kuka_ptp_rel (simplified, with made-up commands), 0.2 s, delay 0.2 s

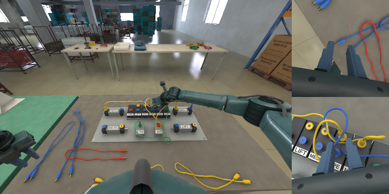R joints 76 33 -94 86 -126 42 37, 618 -84 135, 58 34 -74, 51 -86 1, 21. L joints 22 111 -50 125 93 -59 -108, 269 450 152, -1 0 -100, 77 -64 -1, 24. Torso joints 426. Base. Head -2 39. Camera 115 -2 585, 78 -2 -63, -3 -100 0

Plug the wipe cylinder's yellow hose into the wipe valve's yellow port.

R: PTP_REL {A1 -1.28, A2 -2.99, A3 0.72, A4 -7.23, A5 9.77, A6 -0.96, A7 -14.34}
L: PTP_REL {A1 -0.02, A2 -0.05, A3 0.03, A4 -0.05, A5 -0.01, A6 -0.04, A7 0.00}
